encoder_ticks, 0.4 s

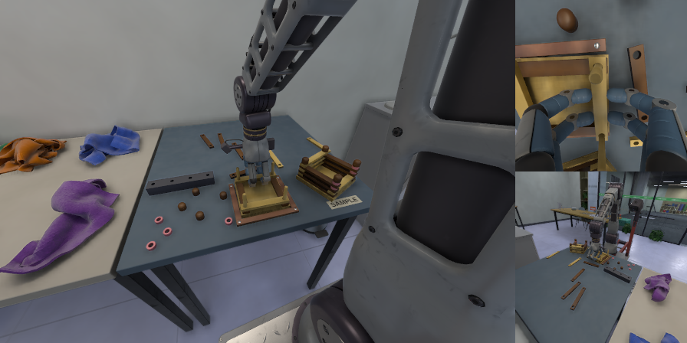R joints -4 6 125 0 49 12, 711 28 20, 0 0 -100, 99 -12 0, 18, tips 19 -19 130, 18 15 130, -18 16 131, -18 -18 131. Torso joints 192. Base. Head -20 39. Camera 330 161 375, 73 -27 -63, -34 -94 0
2000,2118,3474,2045,2602,2179,18,19,-19,130,18,15,130,-18,16,131,-18,-18,131,192,0,0,2048,1820,2491

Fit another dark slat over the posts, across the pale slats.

2000,2119,3476,2045,2598,2179,29,19,-23,130,18,22,130,-18,22,130,-18,-23,130,192,0,0,2048,1820,2491
